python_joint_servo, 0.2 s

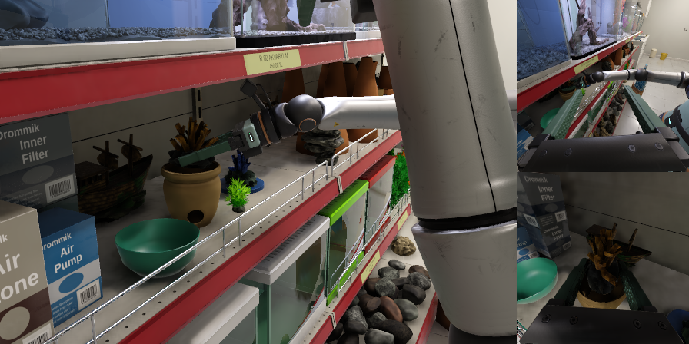R joints 85 -2 -81 40 -133 26 35, 760 68 136, 84 42 -35, 45 -89 0, 58. L joints 61 57 5 102 -62 90 -5, 394 265 385, 43 -86 -26, -87 -47 12, 80. Torso joints 244. Camera 218 785 369, 46 -84 -29, -88 -48 0
right.servo_j([1.477, -0.035, -1.415, 0.698, -2.313, 0.461, 0.602])
right.gripper.move(0.058)
left.servo_j([1.068, 1.003, 0.090, 1.778, -1.084, 1.575, -0.091])
left.gripper.move(0.080)
torso.move(0.244)

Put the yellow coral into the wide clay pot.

right.servo_j([1.482, -0.079, -1.416, 0.610, -2.182, 0.484, 0.469])
right.gripper.move(0.053)
